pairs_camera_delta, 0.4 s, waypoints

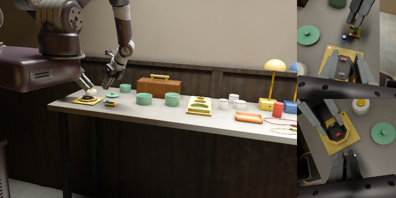R -205 -64 1216, -50 70 51, 56 -19 81, 9. L -295 -60 1245, 68 73 5, -21 26 -94, 36. Base. Camera 379, 4 -96 -28

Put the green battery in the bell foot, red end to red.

R: position x=+121 y=+16 z=-36 rotation rx=-1.1 ry=+26.9 rz=+5.9 grip=-9 | L: position x=+103 y=+24 z=-37 rotation rx=+2.1 ry=+0.2 rz=+10.5 | base forward=+0 left=+0 turn_left=+0.0
